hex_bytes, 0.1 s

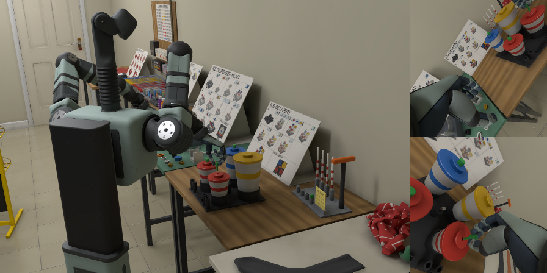R 15 639 1634, 3 98 -19, 100 -1 8, 9, tips 13 28 104, 20 49 105, 5 50 105, -8 35 50. L -240 585 1921, 0 100 3, -97 1 -25, 54, tips 13 -6 104, 18 -72 106, 3 -73 105, -10 -73 102. Base. Camera 813, -2 31 95, 100 5 0

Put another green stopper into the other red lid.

7EF81380D800800800FFF80080080080080080080080080080080080080080080080080080054A800800800800800800800800800800800800800800800
